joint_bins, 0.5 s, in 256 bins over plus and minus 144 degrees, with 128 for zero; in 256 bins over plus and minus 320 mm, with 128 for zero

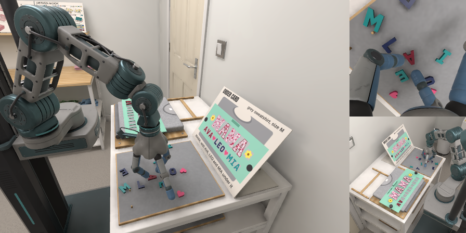R joints 101 -74 24 107 0 49 -42, 370 -335 50, 0 0 -100, 96 27 0, 23, tips 0 -21 157, 124 0 138, 0 21 157, -124 0 138. Torso joints 577. Base. Camera 307 -775 507, 26 83 -49, 96 -28 2

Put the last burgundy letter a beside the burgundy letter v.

128 128 130 129 128 125 128 37 128 128 128 128 128 128 128 128 128 128 128 128 128 128 128 128
